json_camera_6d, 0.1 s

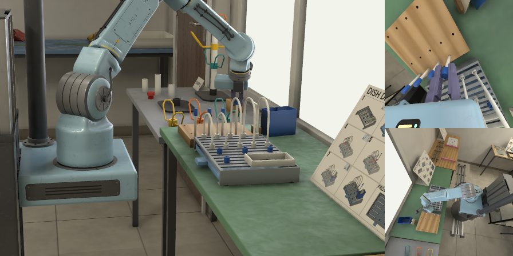R 149 -84 2048, 2 84 54, 99 7 -14, 11. Base. Camera 538, 2 -97 -25
{"arm": {"position": [0.149, -0.084, 2.048], "rotation": [0.151, -0.539, 0.829, 0.988, 0.066, -0.137], "gripper": 0.011}, "base": [0.000, 0.000, 0.000]}

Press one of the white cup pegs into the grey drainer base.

{"arm": {"position": [0.150, -0.098, 2.044], "rotation": [0.151, -0.539, 0.829, 0.988, 0.067, -0.137], "gripper": 0.000}, "base": [0.000, 0.000, 0.000]}
